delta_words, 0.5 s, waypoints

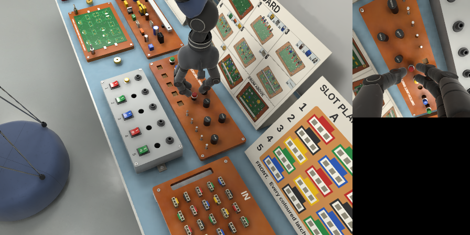R 63 709 588, 0 100 0, -100 0 1, 20, tips 0 -22 177, 15 20 178, -15 20 178. Base. Camera 779, 1 83 56, 100 -1 0

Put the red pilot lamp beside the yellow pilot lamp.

R right 4 down 30 tipaway 0 open 1t500499501i500500500m500500500 B500500500
